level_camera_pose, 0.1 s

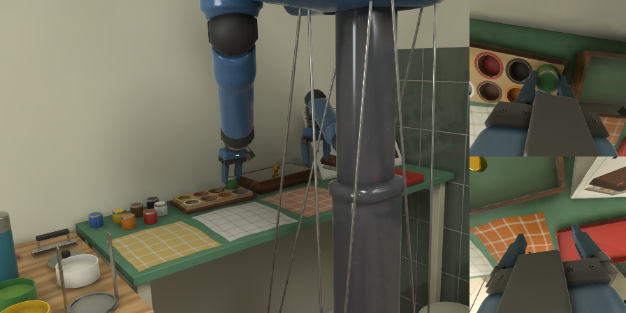R 286 427 1762, 0 100 1, 84 0 55, 94. L -41 475 1715, -14 97 22, 86 1 51, 43. Base. Camera 537, -1 22 97, 100 6 0
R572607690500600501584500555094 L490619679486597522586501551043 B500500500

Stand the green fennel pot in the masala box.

L490620679486597522586501551038
